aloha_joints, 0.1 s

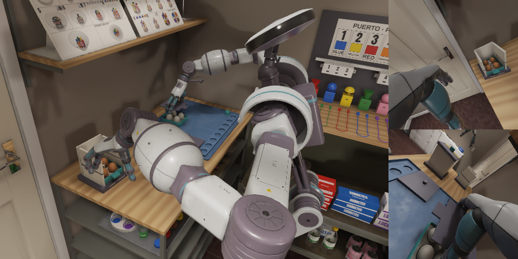R joints 120 79 -113 97 126 -49 -83, 647 -462 127, 20 -2 -98, 19 98 1, 119, tips 21 -14 151, 30 139 148, 5 127 155. L joints 82 94 -52 133 70 -65 45, 547 417 305, 1 0 -100, -100 -1 -1, 119, tips 22 14 152, 30 -130 154, 6 -130 154. Torso joints 473. Base. Camera 94 1073 931, 23 -83 -51, -95 -29 5
[1.431, 1.648, -0.914, 2.323, 1.222, -1.128, 0.789, 1.00, 0.022, 0.014, 0.152, 0.030, -0.130, 0.154, 0.006, -0.130, 0.154, 2.093, 1.373, -1.975, 1.699, 2.194, -0.863, -1.446, 1.00, 0.021, -0.014, 0.151, 0.030, 0.139, 0.148, 0.005, 0.127, 0.155, 0.473, 0.000, 0.000, 0.000]

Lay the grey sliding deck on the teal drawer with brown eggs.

[1.432, 1.650, -0.914, 2.324, 1.222, -1.127, 0.789, 1.00, 0.022, 0.014, 0.152, 0.030, -0.130, 0.154, 0.006, -0.130, 0.154, 2.116, 1.349, -1.978, 1.797, 2.120, -0.808, -1.294, 0.94, 0.020, -0.009, 0.152, 0.029, 0.131, 0.151, 0.005, 0.126, 0.155, 0.473, 0.000, 0.000, 0.000]
